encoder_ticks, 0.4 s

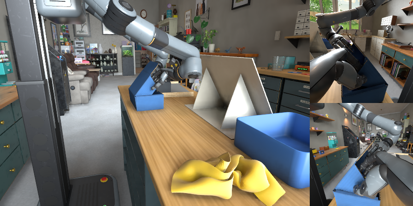R joints 34 32 -42 56 116 -95 -66, 423 -137 925, -68 28 -68, 8 95 31, 36, tips 17 20 123, 26 73 125, 6 73 125, -15 73 121. L joints 50 30 -72 55 137 -79 -67, 418 47 919, -69 -21 -69, -4 97 -26, 0, tips 17 -37 123, 24 -51 125, 6 -51 123, -14 -43 56. Torso joints 843. Base. Camera 194 -1040 1096, 25 93 -27, 97 -26 -1
2439,2417,1569,2688,3372,971,1292,36,17,20,123,26,73,125,6,73,125,-15,73,121,2613,2386,1228,2676,3605,1152,1282,0,17,-37,123,24,-51,125,6,-51,123,-14,-43,56,843,0,0,2048

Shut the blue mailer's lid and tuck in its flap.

2431,2405,1646,2603,3444,941,1250,37,17,20,123,26,73,125,6,73,125,-15,73,121,2613,2383,1229,2672,3605,1150,1280,0,21,-59,114,23,-36,118,6,-43,119,-13,-43,56,843,0,0,2048
